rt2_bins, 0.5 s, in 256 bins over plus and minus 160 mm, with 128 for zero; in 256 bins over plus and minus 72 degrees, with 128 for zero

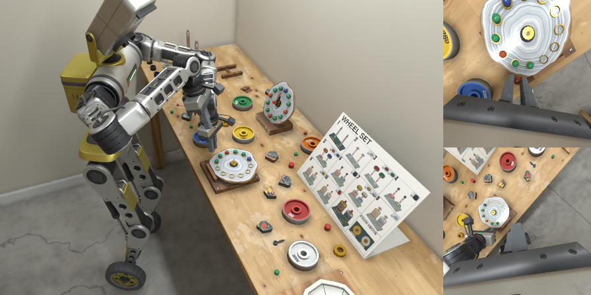R 417 -237 341, 29 -4 -96, -14 -99 0, 0. L 414 -61 90, 11 -4 -99, -38 -93 0, 14. Base. Camera 541 -1175 1088, -6 74 -66, 99 10 2

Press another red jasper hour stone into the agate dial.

0 128 128 128 128 128 128 255 146 79 125 129 127 123 255 128 128 128
